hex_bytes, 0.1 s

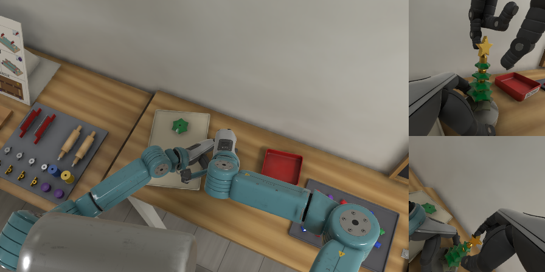R -13 999 451, 3 98 20, 15 -21 97, 28, tips 15 17 125, 15 76 125, 6 43 75. L -14 1118 460, 66 70 -27, -45 7 -89, 75, tips 15 -8 124, 21 -100 126, 4 -96 125. Base. Camera 2038, -6 89 44, 100 7 0

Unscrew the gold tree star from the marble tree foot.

800800800800800800B548008008008008008008008008008008008008008008006F38077C37ED80082D80280081C800800800800
